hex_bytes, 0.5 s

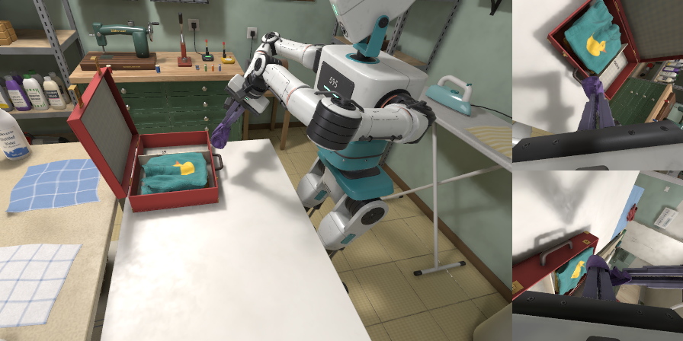R -86 518 832, -29 35 -89, 22 -88 -42, 4. L -66 455 815, -45 84 32, -80 -53 27, 7. Base. Camera 681, 4 63 78, 100 -7 0

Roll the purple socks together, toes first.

800800800800800800FFF7E374F8577AA75E80CF06800800800
